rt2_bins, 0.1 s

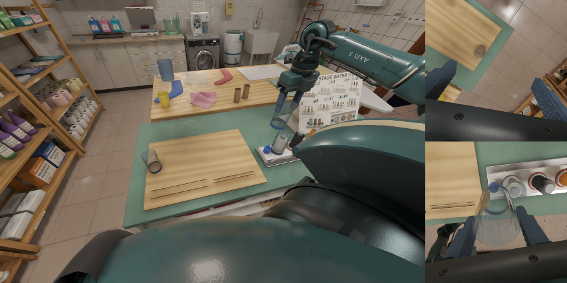R 317 -514 280, 0 2 -100, -23 -97 -2, 57. L 416 29 569, 0 0 -100, 0 100 0, 110. Base. Head -34 46. Camera 96 -46 564, 57 -39 -72, -57 -82 0

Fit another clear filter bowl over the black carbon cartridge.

0 121 110 128 128 129 141 148 128 128 128 128 128 128 0 128 128 128 128 128
